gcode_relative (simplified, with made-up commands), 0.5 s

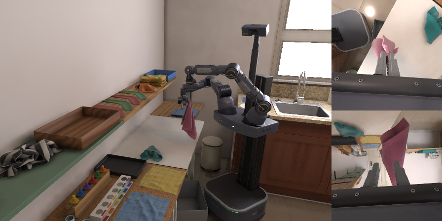R 357 -356 995, 49 76 -42, -84 54 0, 30. L 451 -158 1136, 6 16 -99, 94 -35 0, 3. Base. Camera 1532 1277 1670, -49 -81 -33, -86 51 1

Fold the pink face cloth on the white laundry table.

T1 G91 G1 X0.2 Y4.5 Z-2.5 A0.1 B0.1 C1.6 S30.3
T2 G91 G1 X-0.1 Y-6.6 Z-0.8 A0.1 B0.1 C-14.1 S0.0
